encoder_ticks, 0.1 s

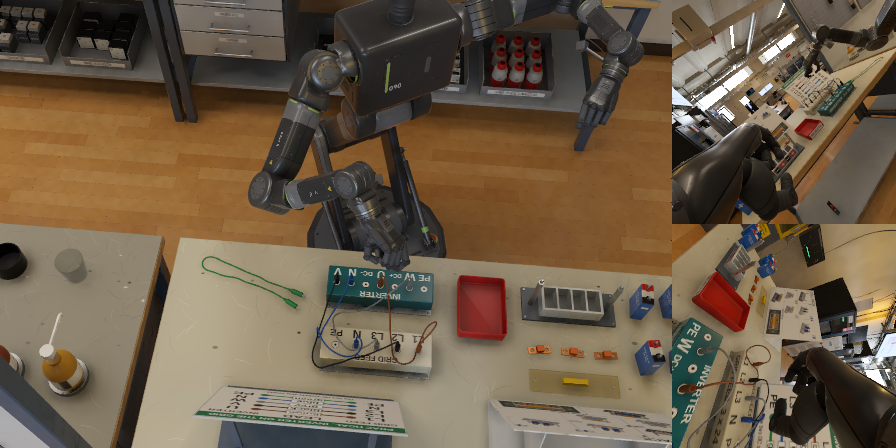R joints 38 41 -15 119 38 -88 -15, 507 -292 227, 39 -36 -85, 79 60 11, 14, tips 18 27 106, 17 68 108, 6 43 74, -10 40 66, -22 39 60. L joints -44 77 55 113 130 -58 -52, 360 349 251, 24 -35 -91, -52 74 -42, 10, tips 17 -29 106, 18 -65 107, 7 -43 74, -10 -40 66, -21 -39 59. Torso joints 369. Base. Camera 1189 -743 1716, -48 23 -85, 42 91 1
2483,2520,1881,3404,2481,1043,1878,14,18,27,106,17,68,108,6,43,74,-10,40,66,-22,39,60,1545,2924,2672,3333,3529,1389,1462,10,17,-29,106,18,-65,107,7,-43,74,-10,-40,66,-21,-39,59,369,0,0,2048

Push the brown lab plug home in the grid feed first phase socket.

2489,2515,1869,3401,2465,1040,1880,14,18,27,106,17,68,108,6,43,74,-10,40,66,-22,39,60,1545,2924,2672,3333,3529,1388,1462,10,17,-28,106,17,-66,107,7,-43,74,-10,-40,66,-21,-39,59,369,0,0,2048
